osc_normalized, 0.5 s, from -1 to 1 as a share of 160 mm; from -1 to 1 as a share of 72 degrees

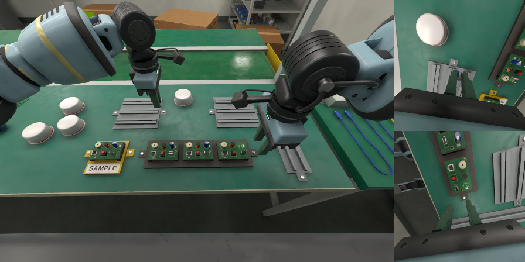R 421 -163 78, 0 0 -100, 100 1 0, 31. L 581 128 72, 1 0 -100, -100 -2 -1, 11. Base. Head 0 54. Camera 231 0 398, 58 0 -81, 0 -100 0

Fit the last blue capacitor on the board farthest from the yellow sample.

[0.009, -0.516, 0.286, -0.004, -0.009, 0.001, 0.09, -0.340, -0.659, 0.023, 0.000, 0.000, 0.000, 0.84, 0.000, 0.000, 0.000, 0.000, 0.000]
